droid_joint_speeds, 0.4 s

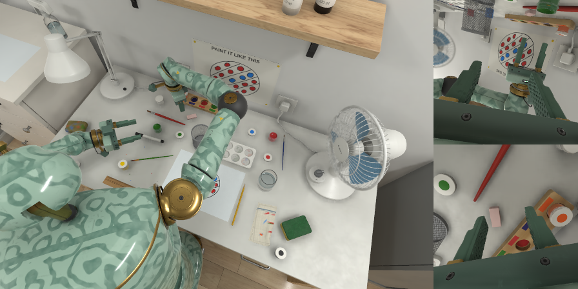R joints 117 49 -108 87 -115 98 -89, 593 -324 840, 2 -5 -100, 99 11 2, 52. L joints 86 26 -91 104 118 -9 136, 493 -127 883, 9 -98 -18, 100 9 0, 64. Torso joints 181. Base. Camera -62 -271 1700, 43 -15 -89, -31 -95 1

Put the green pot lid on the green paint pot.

[-0.17, 0.42, 0.15, 1.00, -0.19, -0.05, 1.56, 0.53, 0.00, 0.00, 0.00, -0.01, 0.00, -0.01, 0.00, 0.42, 0.000, 0.000, 0.000, 0.000]
